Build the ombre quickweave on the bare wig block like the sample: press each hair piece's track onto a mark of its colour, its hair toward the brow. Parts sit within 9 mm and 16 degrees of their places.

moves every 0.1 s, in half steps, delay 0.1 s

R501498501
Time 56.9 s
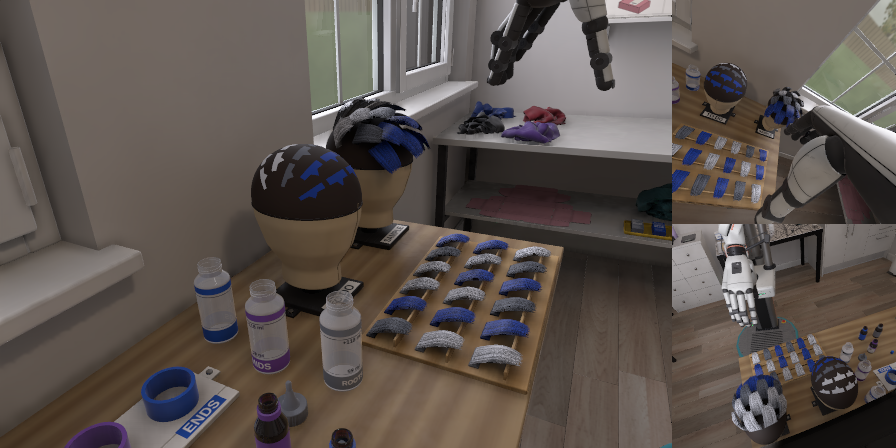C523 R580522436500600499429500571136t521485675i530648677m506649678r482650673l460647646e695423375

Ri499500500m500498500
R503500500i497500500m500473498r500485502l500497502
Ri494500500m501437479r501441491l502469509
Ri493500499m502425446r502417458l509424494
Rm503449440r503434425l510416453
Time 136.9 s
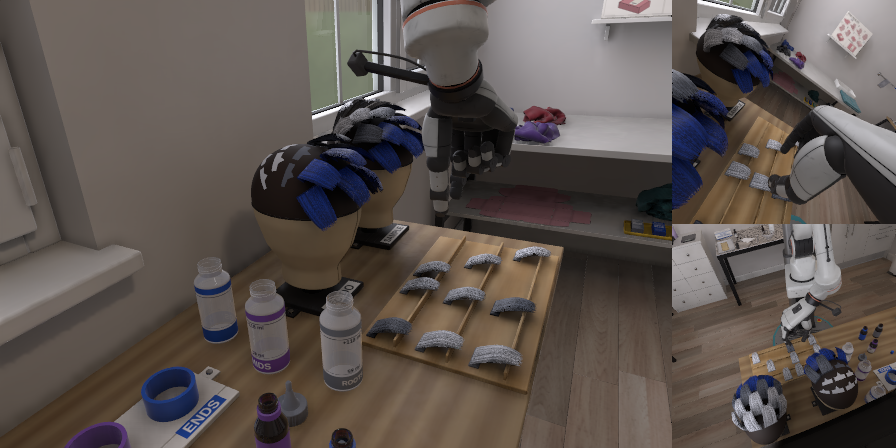C523 R543565419499600504553497585026t521533677i522600678m509562605r486557593l469556584e588429340

R564578465
R562578466499496499500
R558576468497496500500
R554568469494496500500
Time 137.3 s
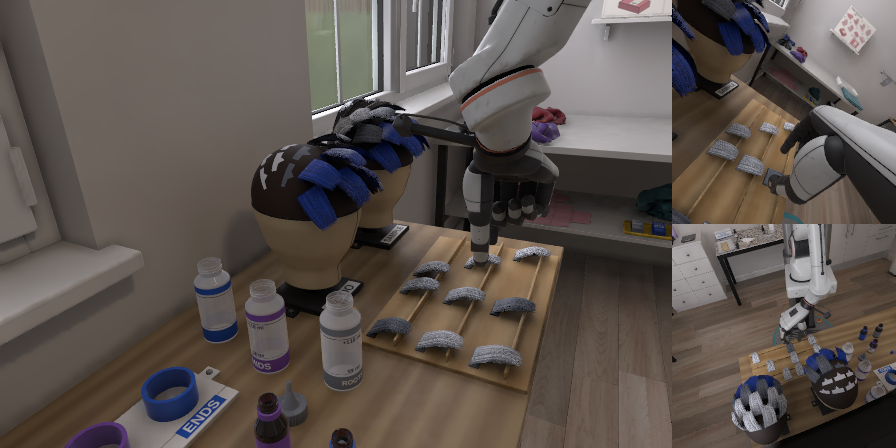C523 R556583411500600504550496587026t521533677i522600678m509562605r486557594l470555585e584431344

R545558475494498500500
R527534485497498500500
R513516493
R504502499500500500500
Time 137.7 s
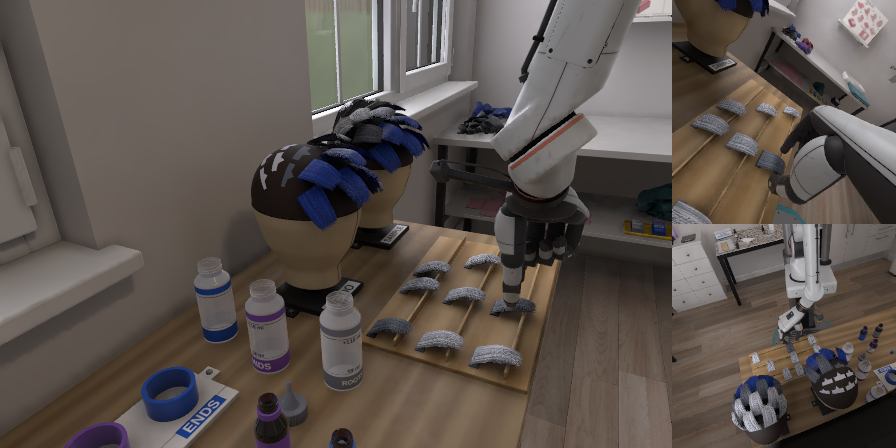C523 R566595406500600500548500588026t521533677i522600678m509562605r486557594l470555585e581434350

hold
hold
hold
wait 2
R506514509
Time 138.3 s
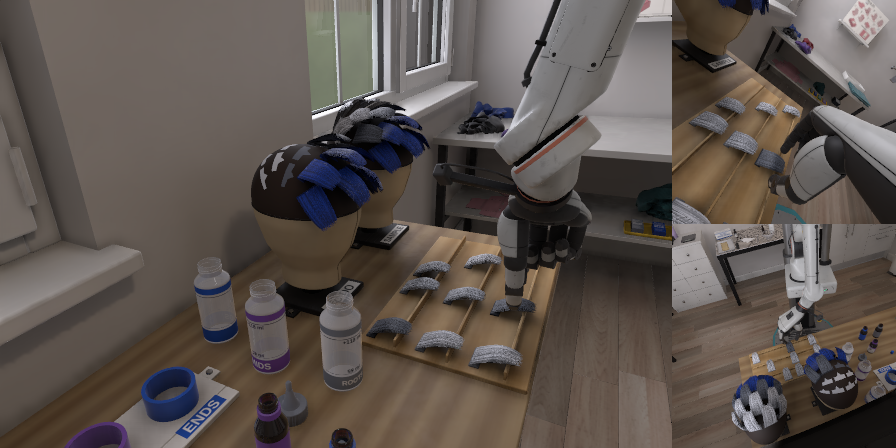C523 R566596406500600500548500588026t521533677i522600678m509562605r486557594l470555585e581434350

R511530517
R508536514
R506534506501500501500t500504500i499498500
R503522500t500506500i499493500
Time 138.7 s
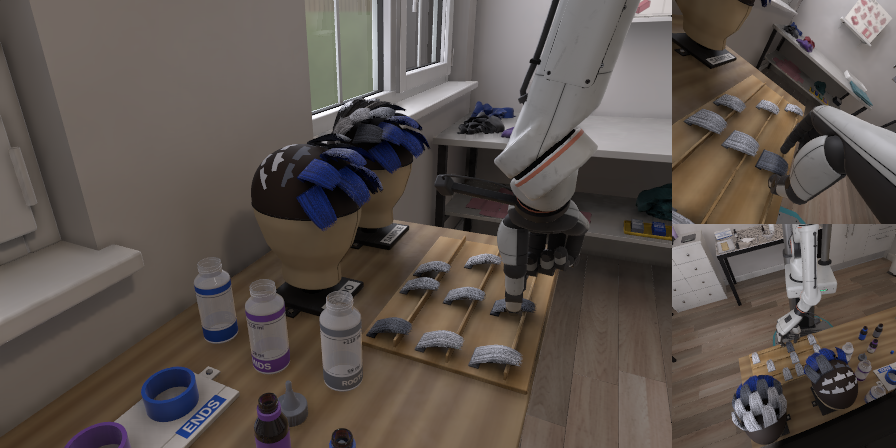C523 R567601408500600500548500588026t521533677i522600678m509562605r486557594l470555585e578438355

R500510500t500506500i500490500
R500502500t500505500i500495500
Rt500503499
Rt501508498i501494498m500500498r500500498l500500498
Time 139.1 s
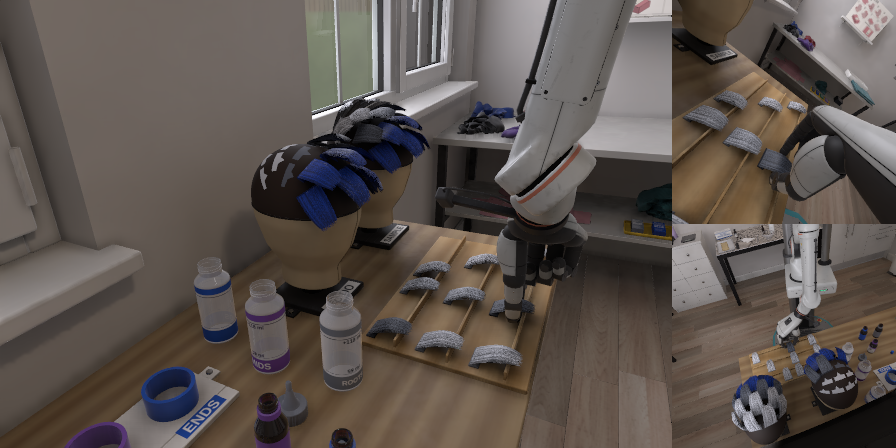C523 R567605408499600500548500588018t521538677i521594678m509562605r486557594l470555585e575440358

R501496499t501513497i501488497m500500495r500500496l501500496
R501472499t501514496i501487496r500500496
R499444499t501514497i502486497m500500495r500500496l501501496
R489420500m500500496r500500496l501501496
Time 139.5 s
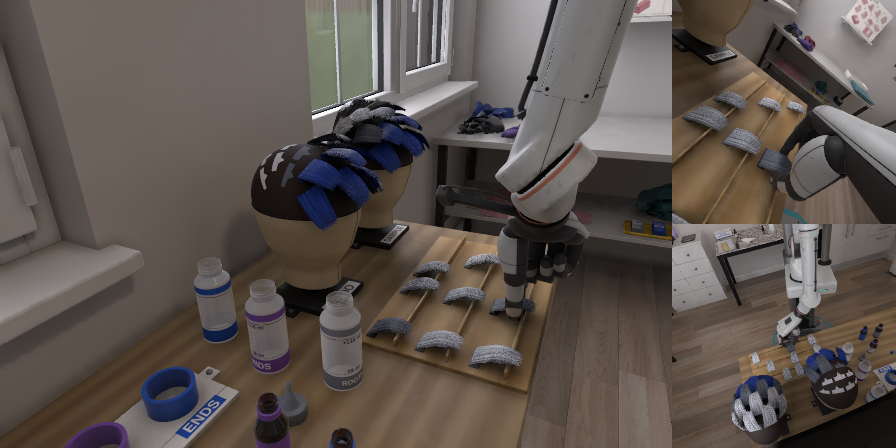C523 R567602408499600501548500588016t521540677i521594678m509562601r486557590l470555581e577439356

R477408500t501514497m500500496r500500496
R460402500m500500496r500501496l500501497
R450408501m500500496r500501496l500501497
R441412503m500500496r499501496l500501497
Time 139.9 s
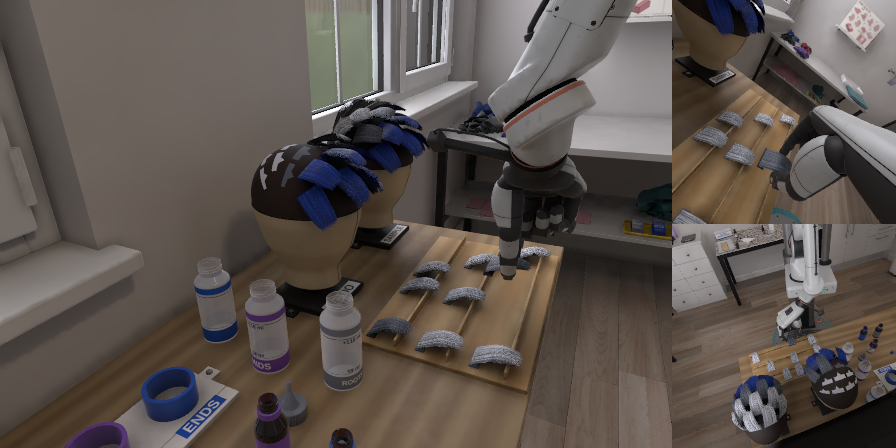C523 R564586408499600501548499588016t521540677i522594678m509562596r486557586l470557577e589429342

R435414503500502500500m500500496r499501497l500501497
R431418501506502500500
R425422501510500499500m500502498r500502498l500501499
R422426501511500497500
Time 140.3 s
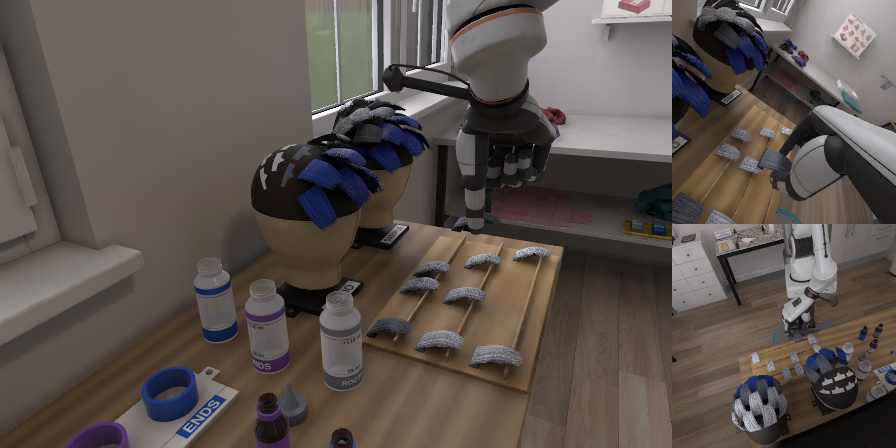C523 R550567409499600503549498587016t521540677i522594678m509562591r486558581l469558573e594425334

R421426503513502499500
R421430503513502499500r499502499
R418434505511502500500
R415438505511502500500
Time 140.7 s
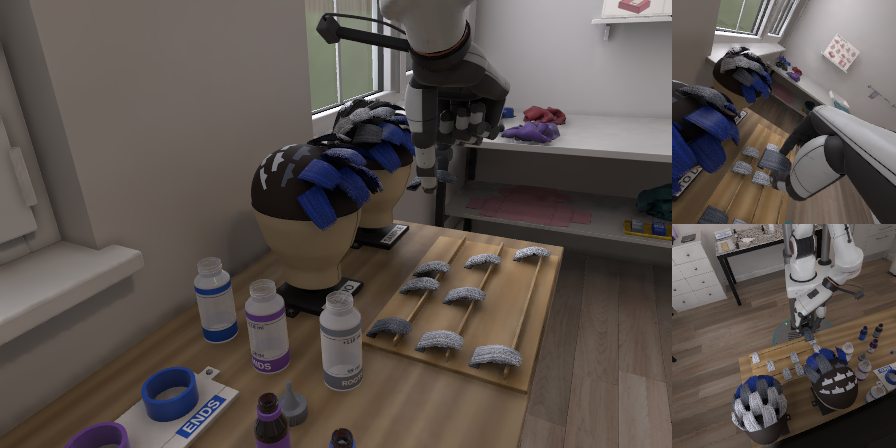C523 R531548410502599514549487586017t521540677i522594678m509564589r486560580l469559573e591426332

R411440507513500499500
R407444508513500499500
R407452511513502499500
R407466517514502500500
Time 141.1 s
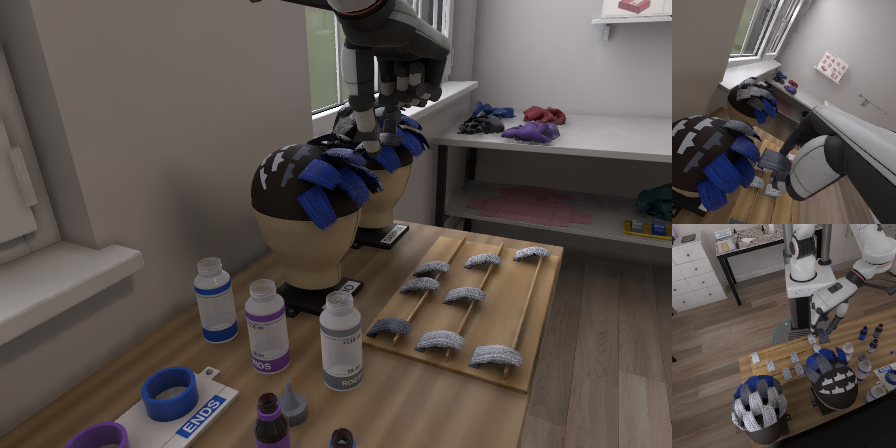C523 R512535411503597523550479584017t521540677i522594678m509564589r485561580l469559573e582429333

R411484521514500500500
R435516525511500500500
R462542527508500500500
R486536520507500501500
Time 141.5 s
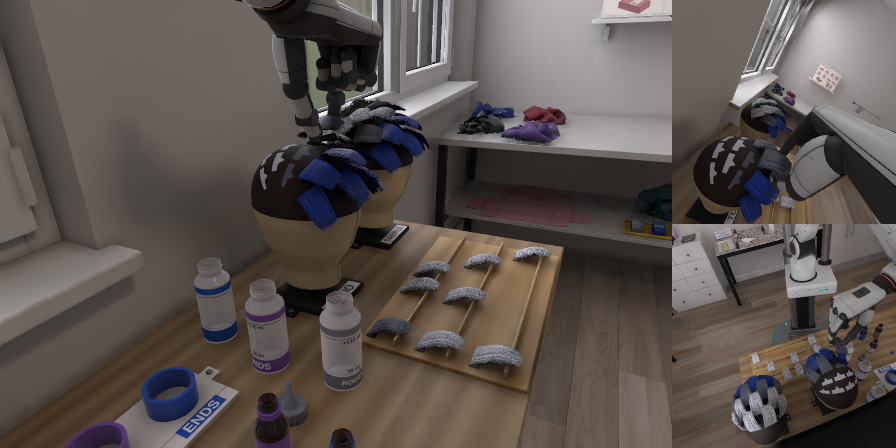C523 R495531415505595531551471581017t521540677i522594678m509564589r485561580l469559573e567437336

R499518510
hold
R504500501
hold
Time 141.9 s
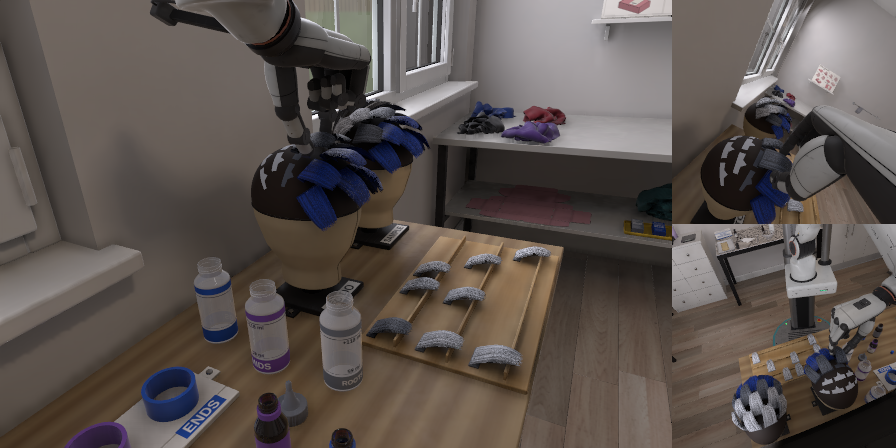C523 R491537418505594534551469580017t521540677i522594678m509564589r485561580l469559573e563440337

Rt502514496
hold
hold
hold
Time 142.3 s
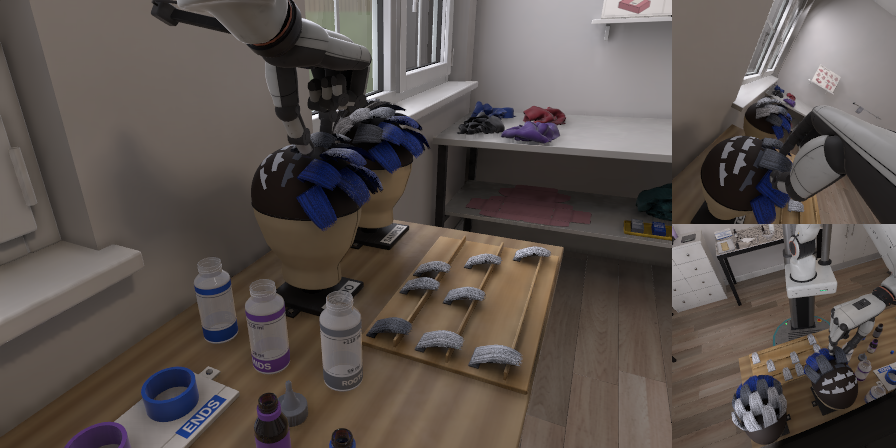C523 R491538419505594534551469580017t521541676i522594678m509564589r485561580l469559573e563440337

hold
R504498501
hold
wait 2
R497504503506502492500
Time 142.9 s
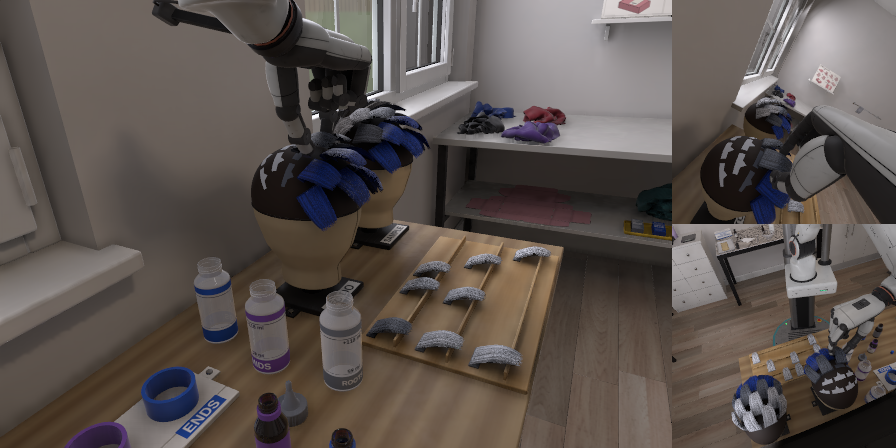C523 R492538419504594534551469580017t522541676i522594678m509564589r485561580l469559573e563440338

R491510506510504484500
R493512504507502487500
R500508503
R506504503500500500500
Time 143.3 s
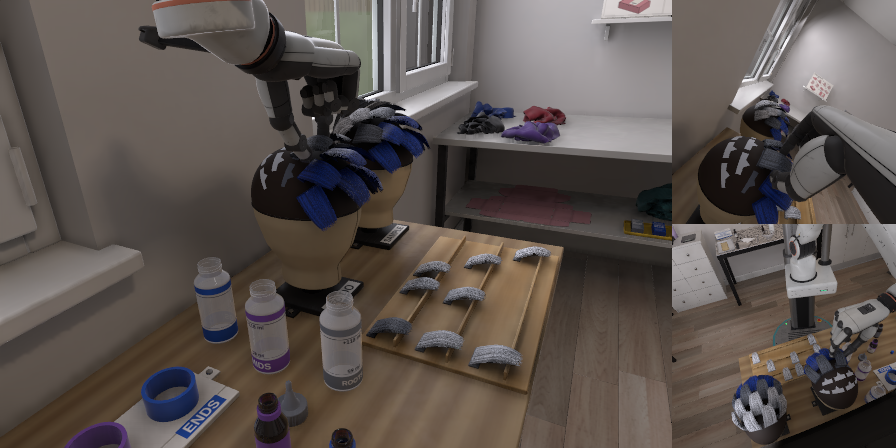C523 R490539420512592538549461578017t522541676i522594678m509564589r485561580l469559573e558445338

R503506503
R503506503
R503504503
R504502501
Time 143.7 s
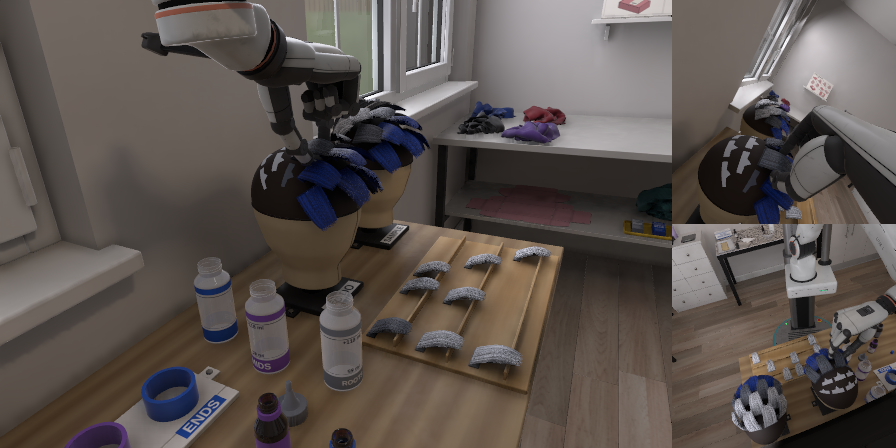C523 R490541420512592538549461578017t522541676i522594678m509564589r485561580l469559573e557445339

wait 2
R504500501t501506499i501493498
Rt500499500i500499500
R503498500i500501500
R503494497t500499500i500502500
R504474490t500499500i500502500
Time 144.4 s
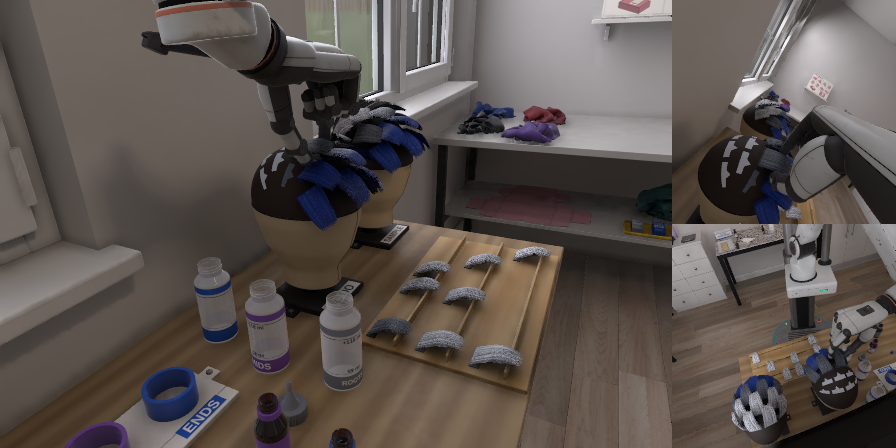C523 R490541420512592538549461578020t521539676i522595678m509564589r485561580l469559573e557445339

R507452479t500498500i500502500
R523444458
R541460442t500497500i500502500m500498507r500500504l501497504
R551500441t500497500i500502500m500499508r500498506l501497508
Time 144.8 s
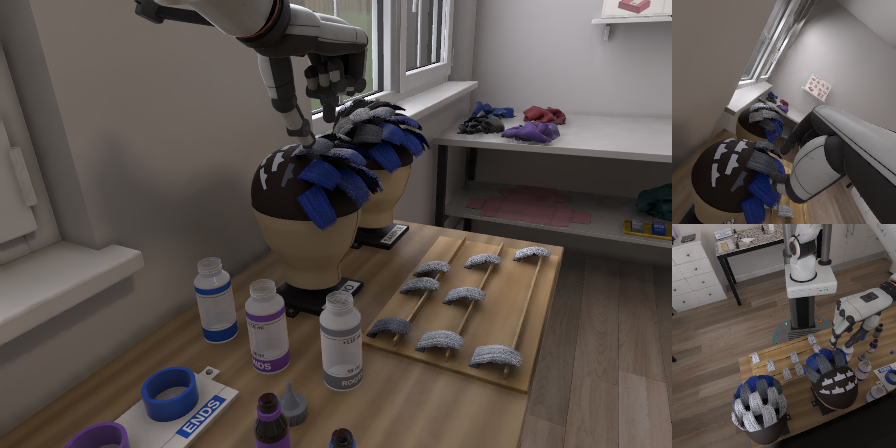C523 R493532414512592538549461578022t521537676i522598678m509564590r485561580l469559573e562441336

R551544446t500497500m500500508r500497510l500499506
R550572456494500503500m500500503l500500503
R547580465490498507500m500500503r500499506l501500502
R543584472486498508500m500500503l501500502
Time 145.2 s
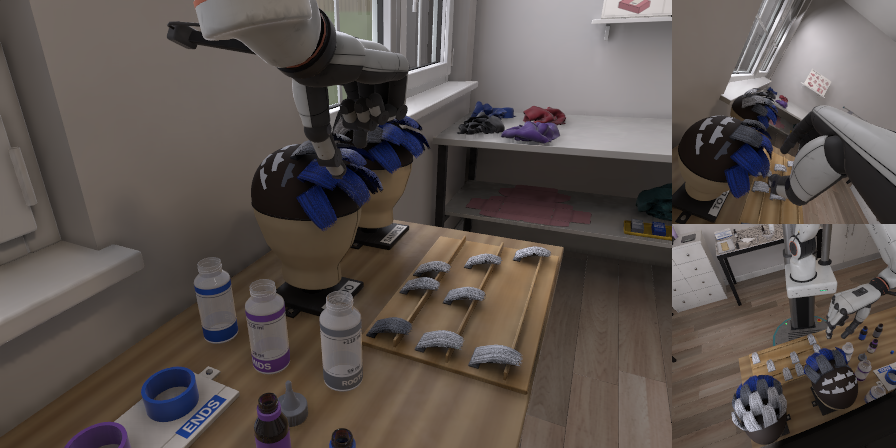C523 R504542403510593536550464579026t521534676i522600678m509563598r486557590l469556580e568436331

R538586476483498511500m500500503r500500503l501500502
R537588480483498511500m500500503l500500502
R534588483483496511500m500500503l500500502
R531590486483496511500
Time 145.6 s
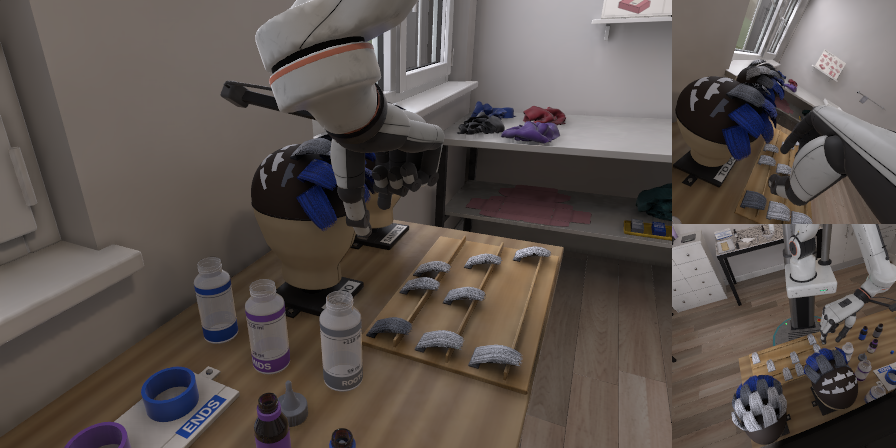C523 R511560398503596528550475583026t521534676i522600678m509562602r486557594l469556582e569435331

R530592487484496513500m499500502l501499501
R527592490484496513500m499499502l501499501
R523592492483496511500
R511580500486496511500m500500501
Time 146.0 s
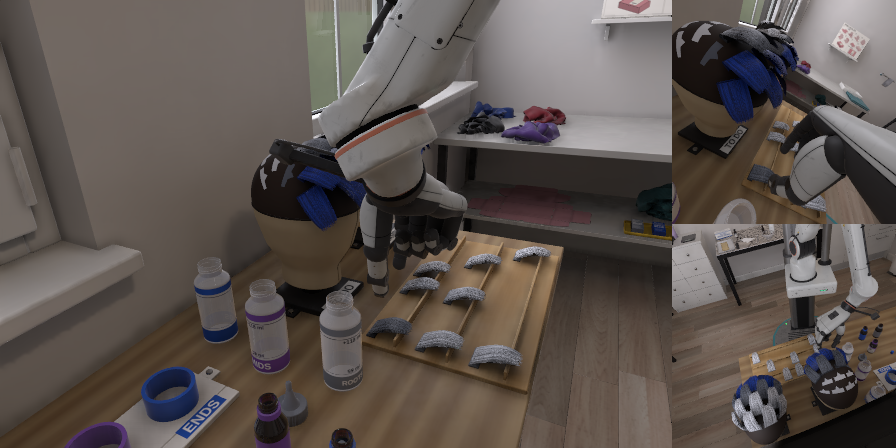C523 R517583394492599515549491586026t521534676i522600678m509562605r486557594l470555584e566438335

R503566503489498508500
R497538506493498504500
R494512506497498503500
hold
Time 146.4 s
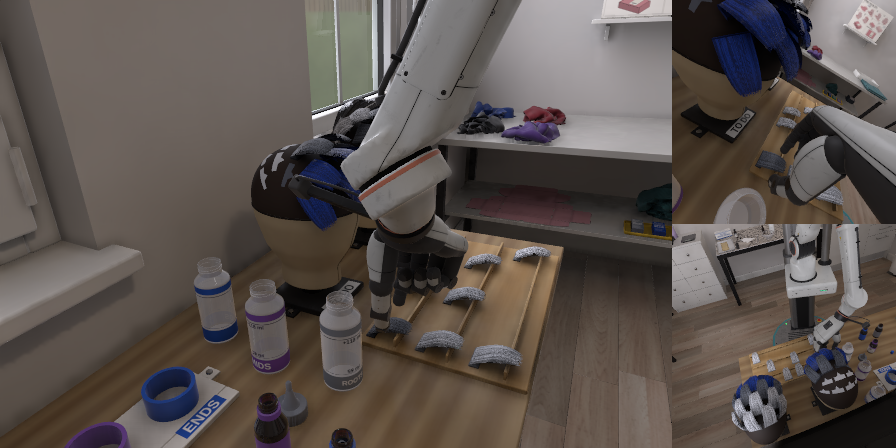C523 R517596394487599507548500588026t521534676i522600678m509562606r486557594l470555584e561443340

hold
hold
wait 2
R507514510
R511530517
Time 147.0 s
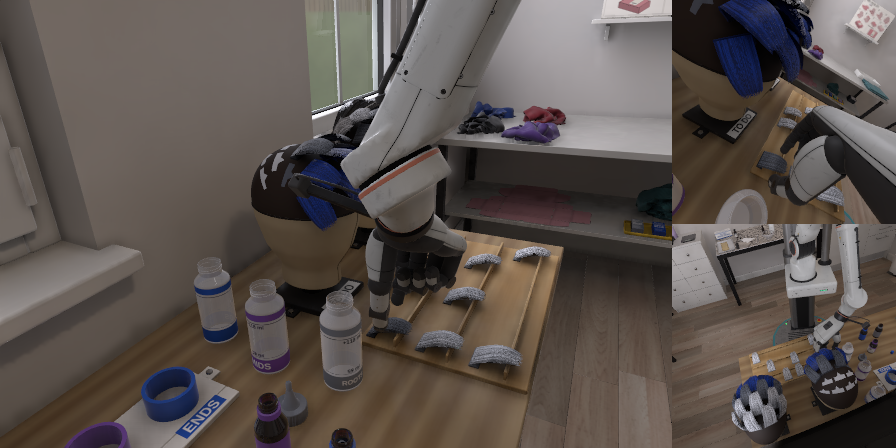C523 R516596394487599507548500588026t521534676i522600678m509562606r486557594l470555584e561443340

R511538514
R506534506501502501500t500502500i499496499
R501522501t500508500i499494499
R500510500t500504500i500495500
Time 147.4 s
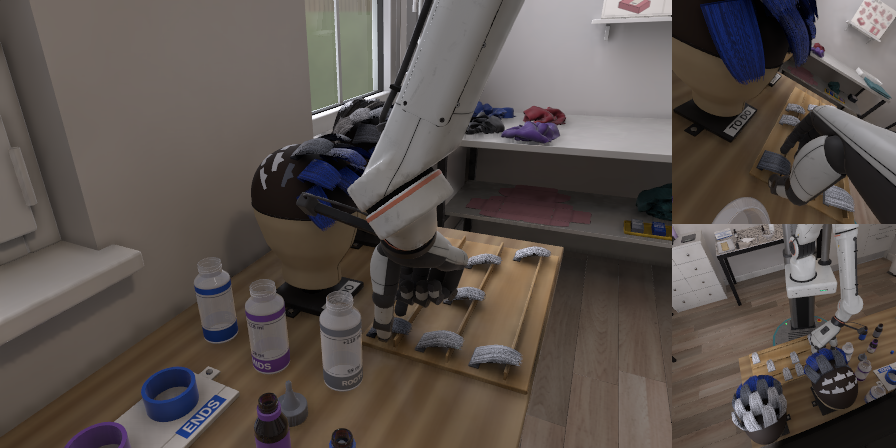C523 R518603397487599507548500587025t521534676i522599678m509562606r486557594l470555584e556447344

Rt500503500i500496500
Rt500499500i500499500
Rt501504499i501495499m500500498r500500498l501500499
R503494500t501507498i501494498m500499495r500500496l501501496
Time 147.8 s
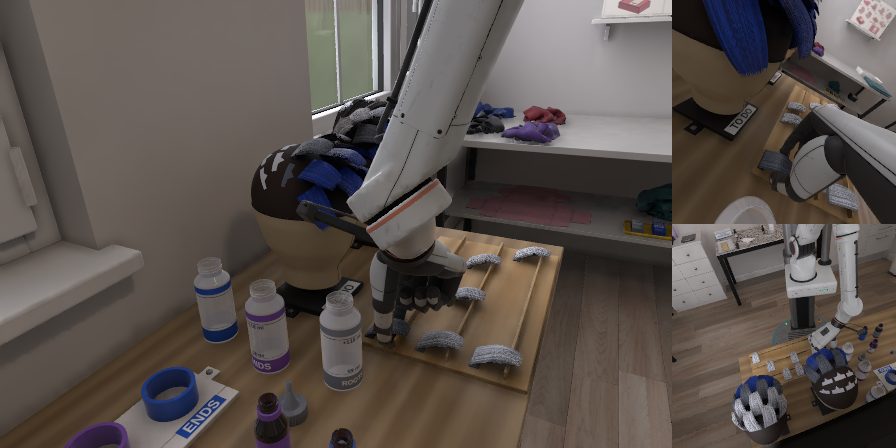C523 R517605397487599508549500587019t521538676i522595678m509562606r486557594l470555584e555448344

R506472497503500500500t500505499i500495499r500500496
R507446493507500499500t500505499i500495499m500500495r500500496l501501496
R503422483516502493500m500500495r500500496l501501497
R497410475525504489500t501507499i501493499m500500496r500501496l501501497
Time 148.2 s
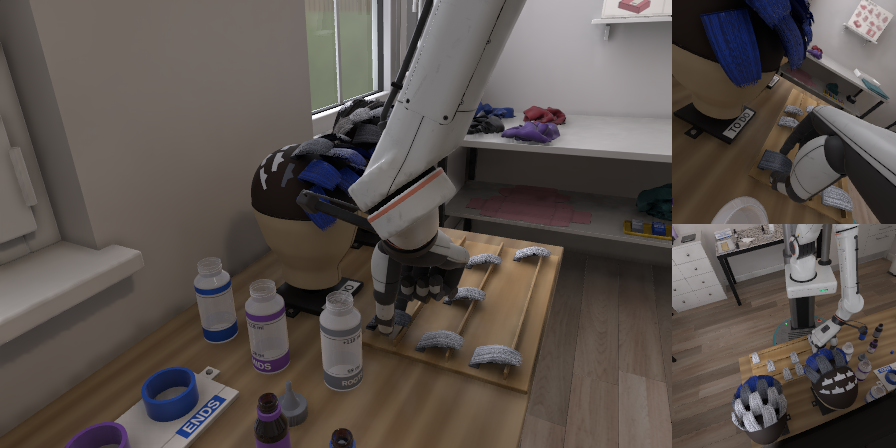C523 R518599397487599510549498587017t521539676i522594678m509561600r486557590l470556580e558445342

R483410472528504489500t501508498i501492498m500500496r500501496l500501497
R472414474530504487500t501509498i501491498m500500496r500501496l500501497
R463420480528504486500t501511498i501489497m500500496r500501496l500501497
R456422481527504487500t501512497i501488497m500501496r500501496l500501497
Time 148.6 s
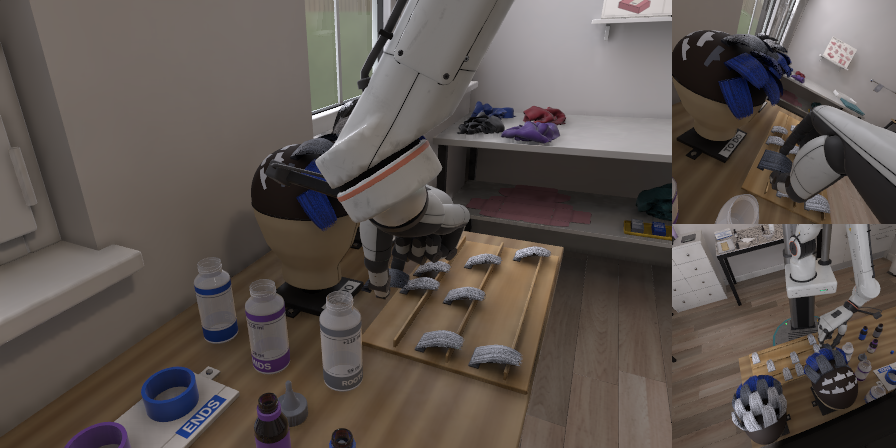C523 R516582393494596527550479584016t521540676i522594678m509561595r486558585l470558576e561440331

R453424484528504489500
R451428487528504489500m500502498r499502498
R443430491530504487500
R441434497530504487500
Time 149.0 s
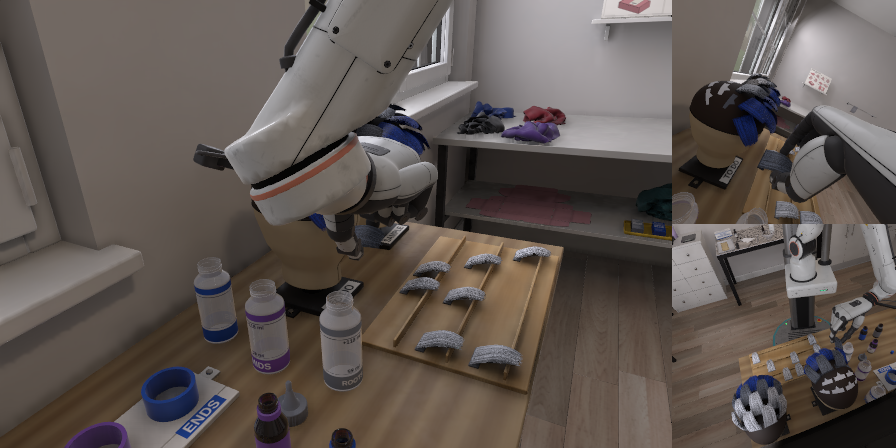C523 R505562390505587549549456575016t522540676i521593678m509563590r486559581l469559573e557443325

R436438507531504489500
R433442515531504489500
R435458534531504489500
R443480554531504489500
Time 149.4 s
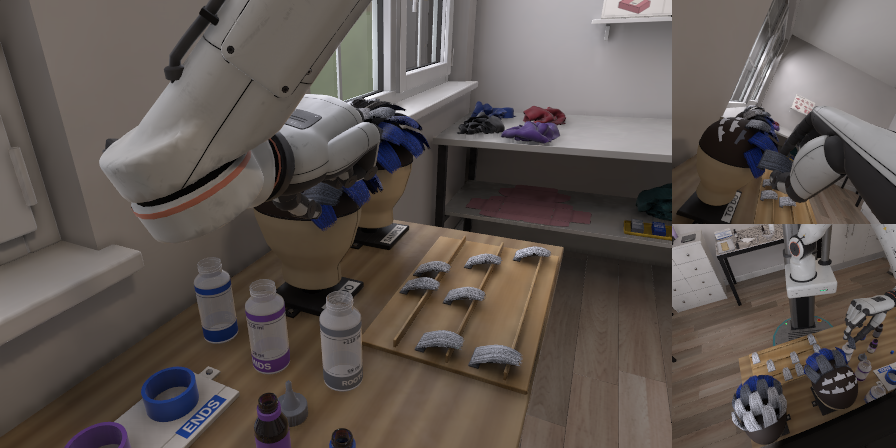C523 R492547391514574566546436562017t521540676i521593678m509564589r485560580l469559573e548451323

R464508564530502490500
R486528562524502493500
R498524541516500496500
R504512518
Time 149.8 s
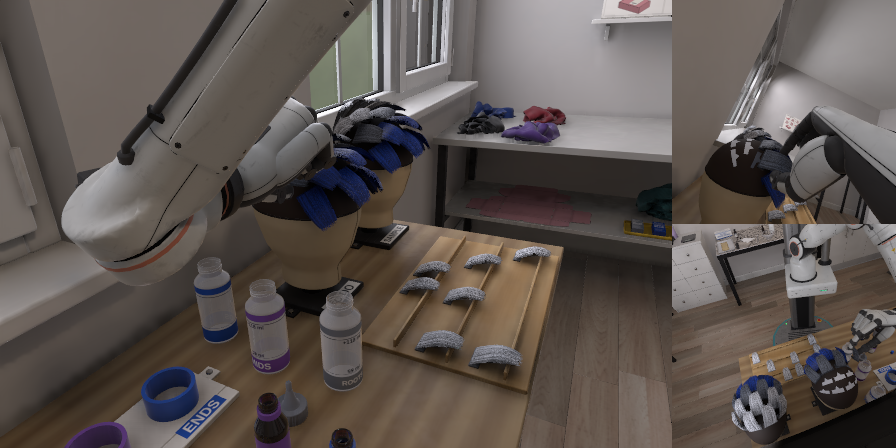C523 R483546403521560577542423548017t522540676i521593678m509564589r485560580l469559573e537467328

hold
hold
hold
hold
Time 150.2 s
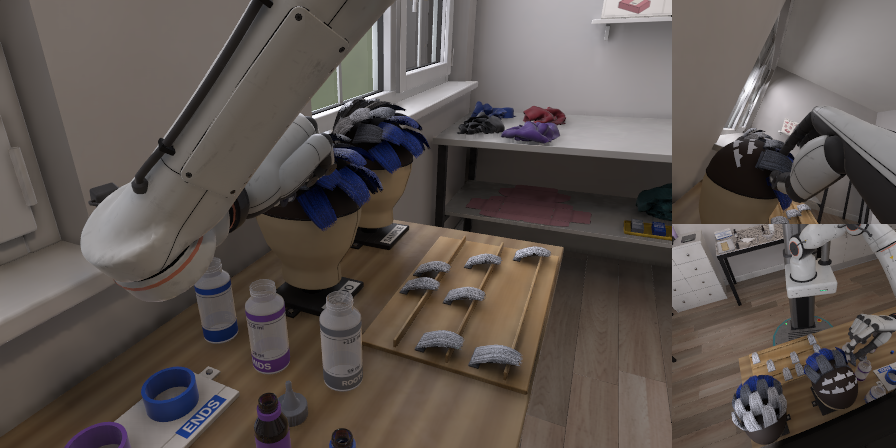C523 R483549407522556580541420545017t522540676i521593678m509564589r485560580l469559573e536469329

hold
R496500507504506493500
R493502513509510486500
R496506513506508489500
R503504508
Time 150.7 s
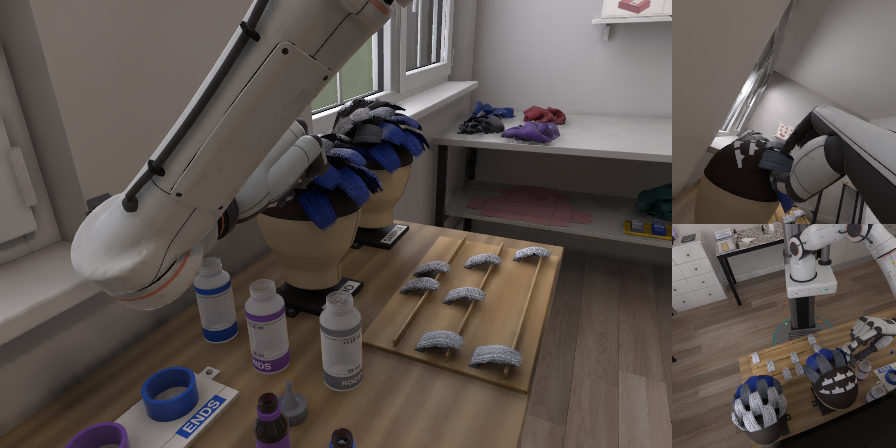C523 R483549408528553580538417541017t522540676i521593678m509564589r485560580l469559573e533474330

R506502506
R506502506
R506502506
R506502506
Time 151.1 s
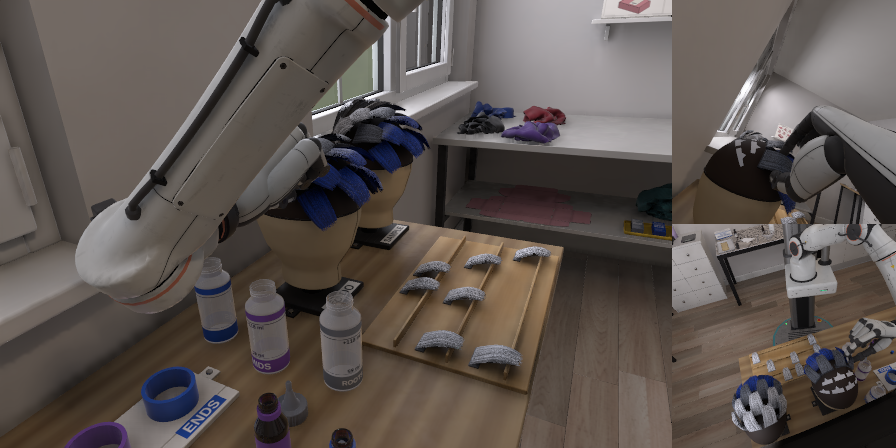C523 R483550410530551581537416540017t522540676i521593678m509564589r485560580l469559573e533476331

Rt500512497i502488497r500501499
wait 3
Rt500506499i501494499
R503498500t501500500i500499500
Rt500499500i500501500
R501494496t500499500i500501500
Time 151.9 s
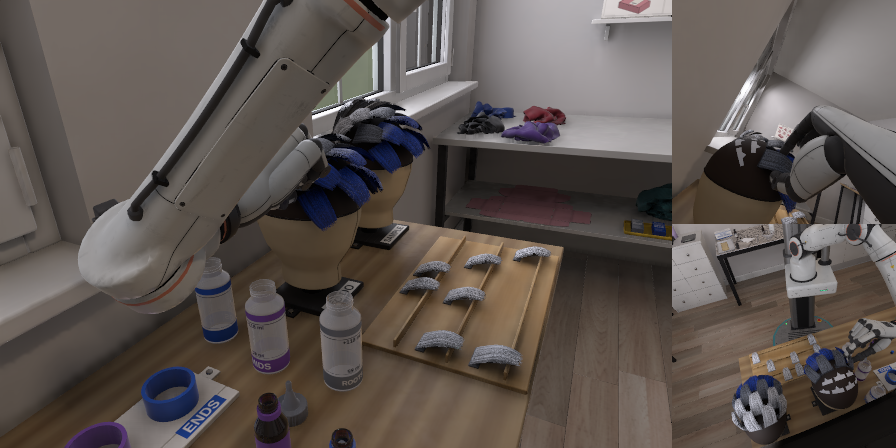C523 R483550410530551581537416540018t521540676i521594678m509564589r486561580l469559573e533476332

R496480479499500501500t500499500
R493464462494498503500
R513466462489496508500m500500502r500499501l500499501
R541478473483496511500t500497500i500503500m500499508r500499502l500499502
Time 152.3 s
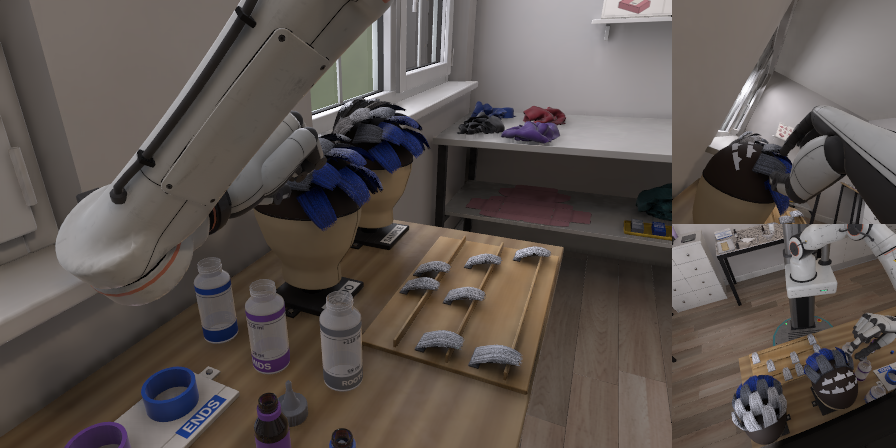C523 R482546405529553580538417541020t521538676i521595678m509564589r486561580l469559573e534473329

R561494490482496513500t500496500i500504500m500498510r500497509l501497507
R568504503482496513500m500499505r500500507l501499505
R574514512479496513500m500500503r500499504l501499503
R576516517477496514500m500500503r500500503l500500502
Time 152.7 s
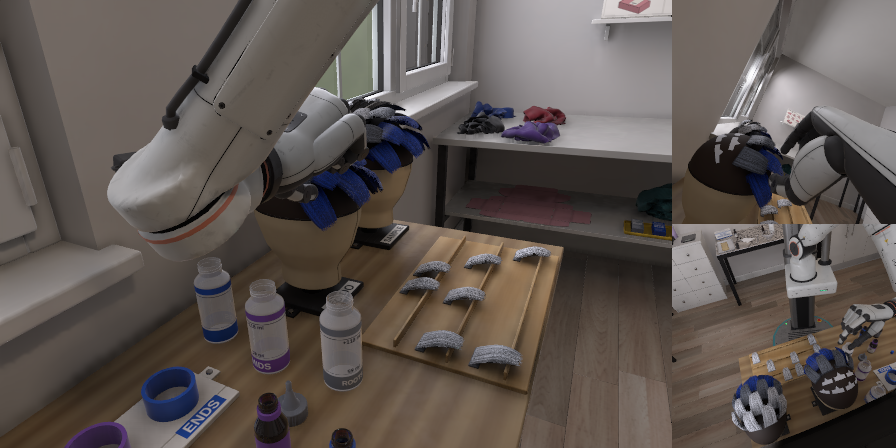C523 R494546403519566572544428554025t521534676i521600678m509562598r486559588l469557579e544457328

R582518520476496515500t500499501l500500502
R582522523475494514500m500500503r500500503l500500502
R582524523475494514500m500500503r500500503l501500502
R583524527474496517500m500500503l501500502
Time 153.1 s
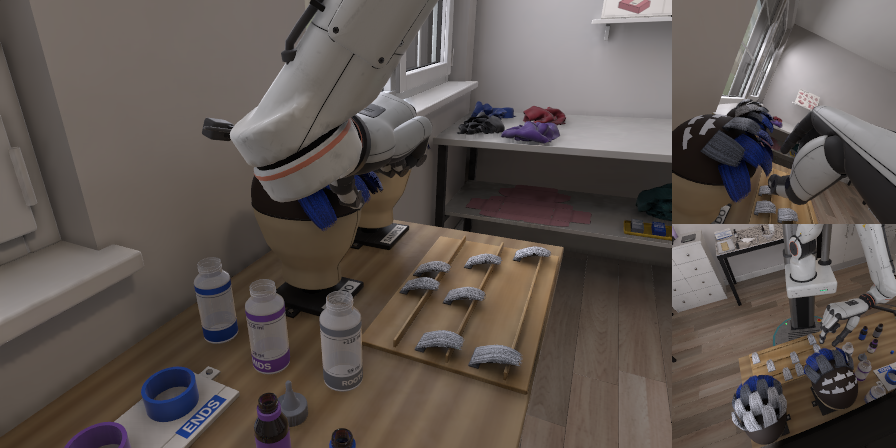C523 R509551406509578561547442567026t521533677i521600678m509561601r486558590l469556581e558442330

R583524527474496517500m499501503r500499502l501500502
R583526530473494515500l500500502
R581526530475494514500l500499502
R581528533477494514500m500500501
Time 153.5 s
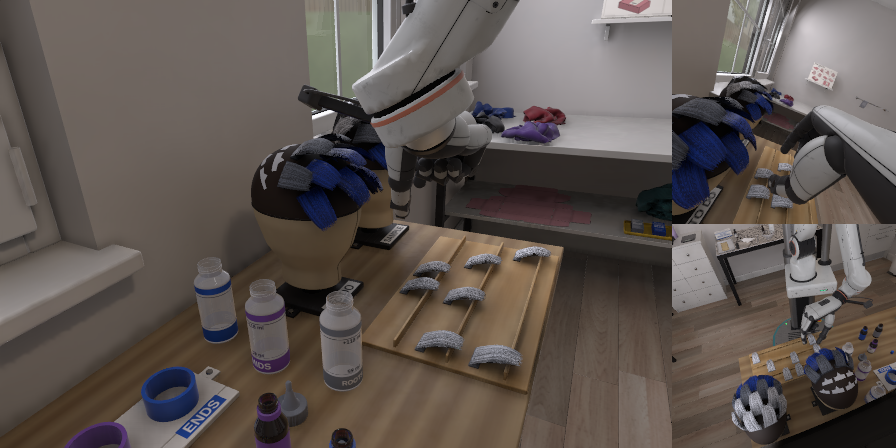C523 R528559412494590543550466579026t521533677i522600678m508562605r486557593l469556584e575432334

R578528533477494514500
R575528530477494514500
R573526529479494513500
R571526528480496514500
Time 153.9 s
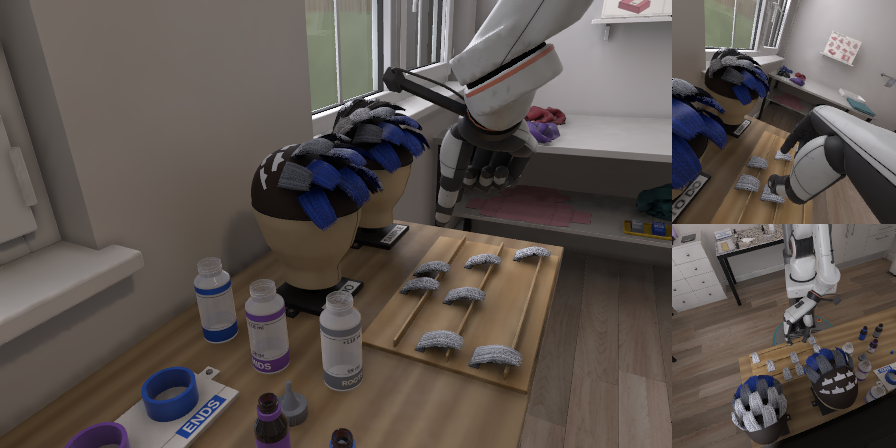C523 R542566418483595528550484585026t521533677i522600678m509562605r486557593l469555585e590427336

R555520524484496510500
R541514519489496506500
R521506510
R506500503500502500500
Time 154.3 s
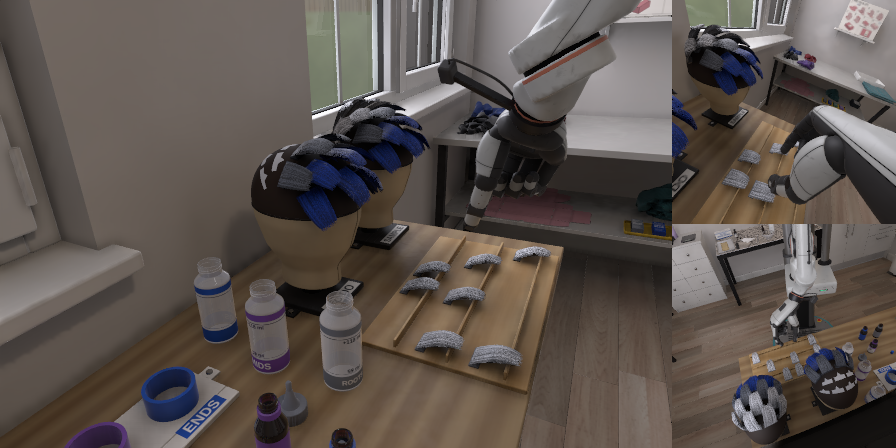C523 R554571422474596513547501588026t521533677i522600678m509562605r486557593l469555585e598425338

R500498500
hold
hold
hold
R499500501
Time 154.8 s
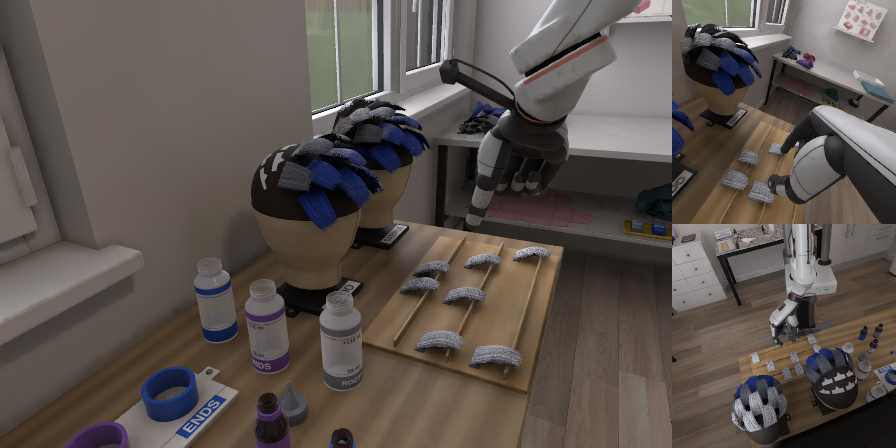C523 R554571422474596514548500588026t521533677i522600678m509562605r486557593l469555585e598425338

hold
hold
hold
B501496500
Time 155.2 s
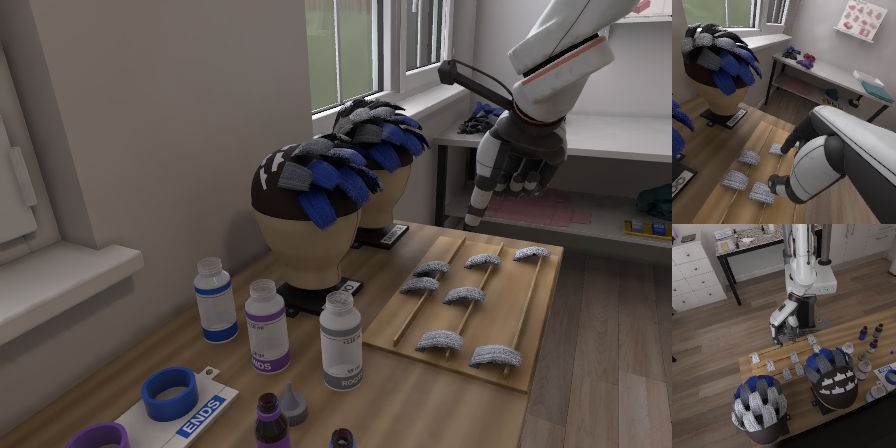C523 R554571423474596514548500588026t521533677i522600678m509562605r486557593l469555585e597426338

B505484500
B510469500
B513458500
B513455500
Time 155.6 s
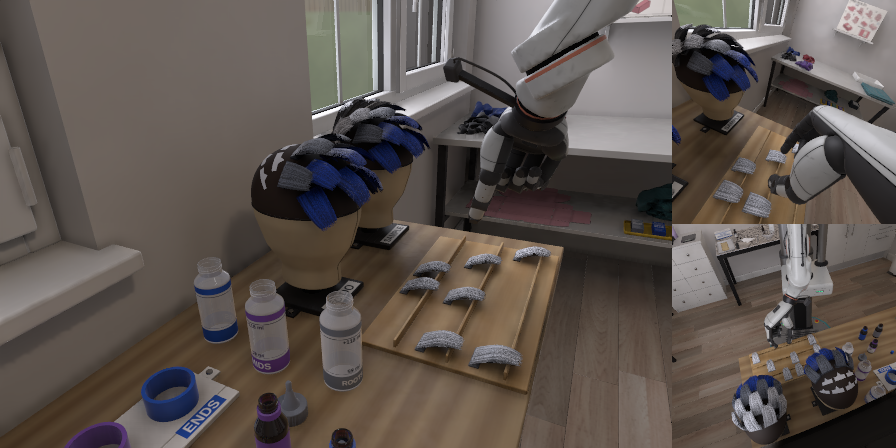C523 R558571431474596514548500588026t521533677i522600678m509562605r486557593l469555585e601426344

B512462500
B508476500
hold
hold
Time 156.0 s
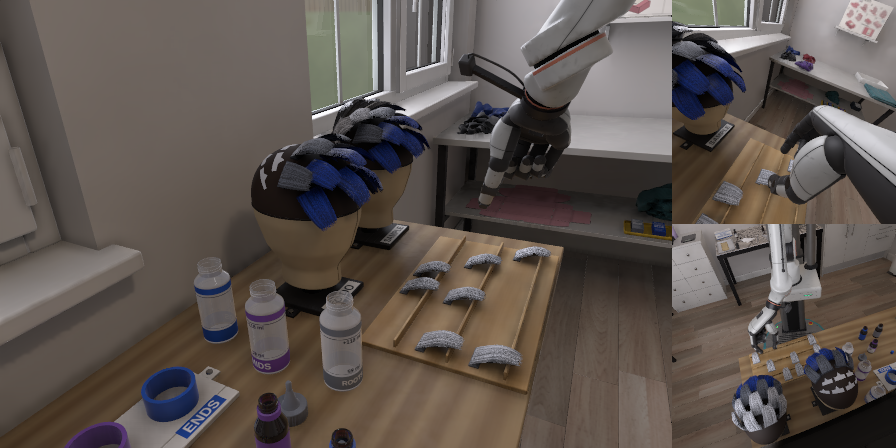C523 R565571445474596513548501588026t521533677i522600678m509562605r486557593l469555585e609426360

B500500500
R501504501500500500500
R503518503e500518500
R503534500e501536499
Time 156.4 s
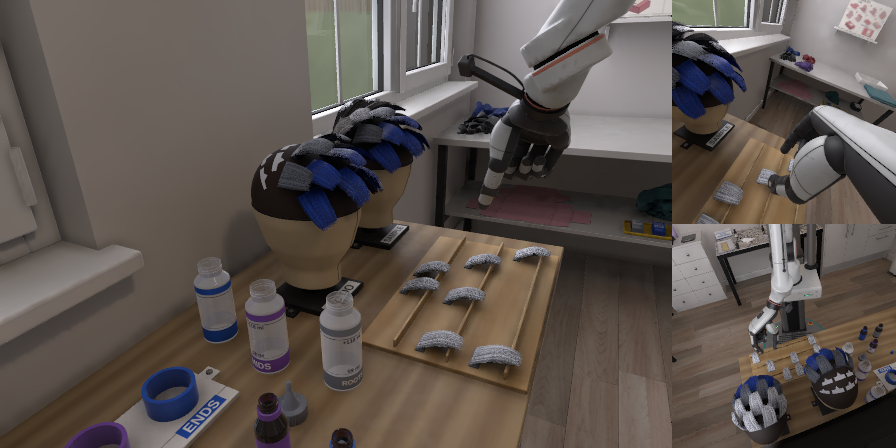C523 R565572445474596514548500588026t521533677i522600678m509562605r486557593l469555585e608426360

R501546499e499544501
R500550500e494544506
R500548500e496544504
R501542499e500542500
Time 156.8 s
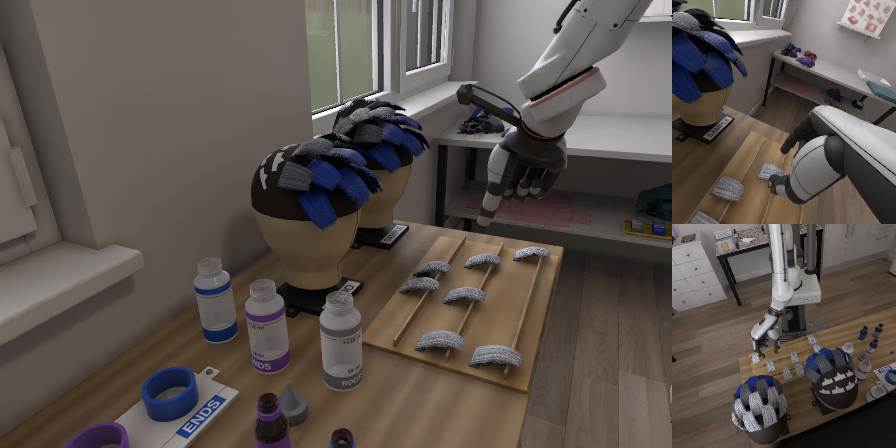C523 R565583444474596513548501588026t521533677i522600678m509562605r486557593l469555585e608435361

R501538499e501540499
R501536499e501540499
R500538500e500540500
R500536500e503540497
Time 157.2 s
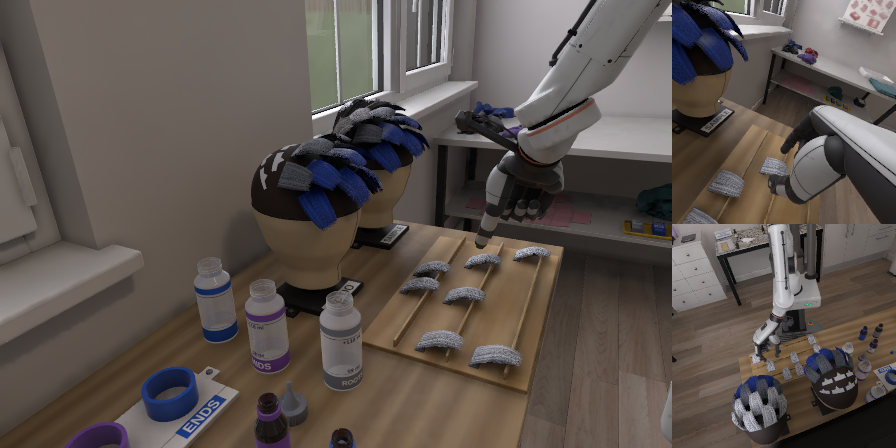C523 R565591444474596514548500588026t521533677i522600678m509562605r486557593l469555585e608444361

R500524500e510536490
R501510499
hold
hold
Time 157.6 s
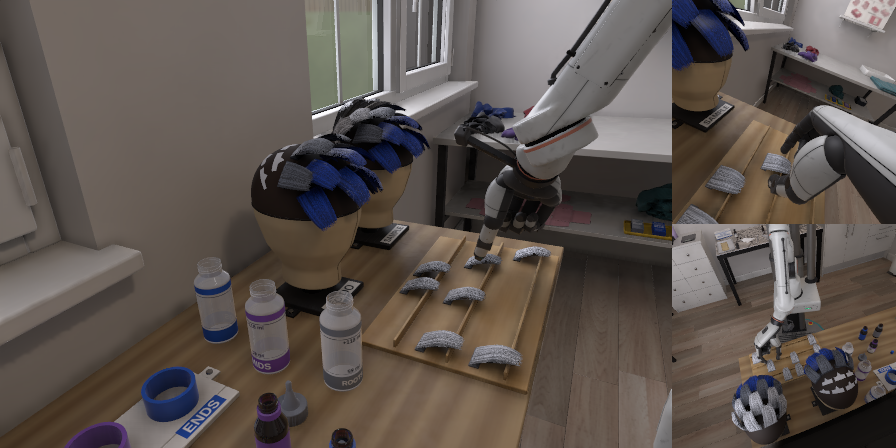C523 R565596444474596514548500588026t521533677i522600678m509562605r486557593l469555585e609451360

hold
hold
R504498501
R507498501
